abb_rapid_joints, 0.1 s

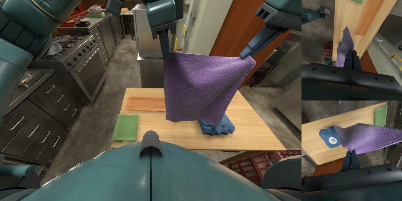R joints 146 62 -116 107 122 -93 44, 400 -279 1301, 16 17 -97, 1 99 17, 4. L joints 104 12 -64 95 98 -101 -2, 401 -42 1301, 17 -25 -95, 99 5 16, 2. Torso joints 503. Base. Head 0 49. Camera 108 0 1428, 66 0 -75, 0 -100 0
T_ROB_R: MoveAbsJ [146.3,62.3,-116.1,106.5,121.5,-93.3,44.2], vmax, fine, tool0;
T_ROB_R: g_MoveTo 3.9;
T_ROB_L: MoveAbsJ [104.0,12.0,-64.4,94.7,97.7,-101.3,-1.8], vmax, fine, tool0;
T_ROB_L: g_MoveTo 2.4;
Set_torso [503.2];
Set_base [0.0,0.0,0.0];
Set_head [0.1,48.8];

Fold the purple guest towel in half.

T_ROB_R: MoveAbsJ [146.3,62.4,-116.2,106.4,121.5,-93.3,44.1], vmax, fine, tool0;
T_ROB_R: g_MoveTo 5.5;
T_ROB_L: MoveAbsJ [104.0,11.9,-64.5,94.5,97.7,-101.3,-2.0], vmax, fine, tool0;
T_ROB_L: g_MoveTo 0.9;
Set_base [0.1,3.1,0.0];
